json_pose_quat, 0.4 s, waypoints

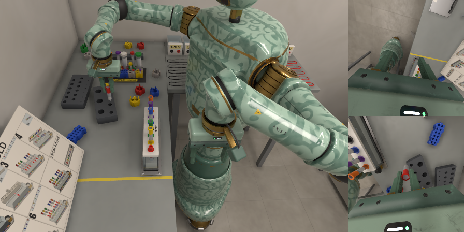R 466 -166 218, 0 0 -100, 89 -45 0, 18. L 362 332 328, -1 0 -100, 90 -43 -1, 68. Base. Camera 619 560 805, -38 -59 -72, -87 50 5
{"right": {"position": [0.466, -0.166, 0.218], "rotation": [0.000, -0.852, -0.523, -0.001], "gripper": 0.018}, "left": {"position": [0.362, 0.332, 0.328], "rotation": [0.004, -0.847, -0.532, 0.003], "gripper": 0.068}, "base": [0.000, 0.000, 0.000]}

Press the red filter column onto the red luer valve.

{"right": {"position": [0.447, -0.019, 0.233], "rotation": [0.001, -0.852, -0.523, 0.000], "gripper": 0.000}}
